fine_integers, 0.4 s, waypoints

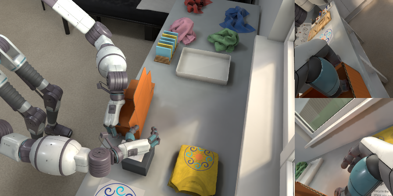R 846 -225 866, -9 93 -35, 100 9 -1, 52, tips 21 23 153, 30 95 154, 6 95 154. L 699 -202 755, 18 -1 -98, -9 100 -2, 4, tips 22 -45 153, 29 -69 154, 6 -69 154. Base. Camera 1067 -850 1830, -21 63 -75, 95 32 0
84586,-22485,86629,-13898,-15109,-9553,5164,2124,2253,15308,2991,9451,15429,595,9464,15437,69923,-20244,75489,-1298,29622,-224,368,2181,-4500,15272,2938,-6866,15433,620,-6948,15398,0,0,0

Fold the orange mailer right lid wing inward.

79905,-21339,86679,-13839,-15105,-9594,5282,2193,2120,15274,2988,9454,15426,598,9467,15434,69877,-20185,75151,-1260,29632,-176,0,2198,-6584,14488,2903,-5380,14836,644,-6322,15060,-2,0,0
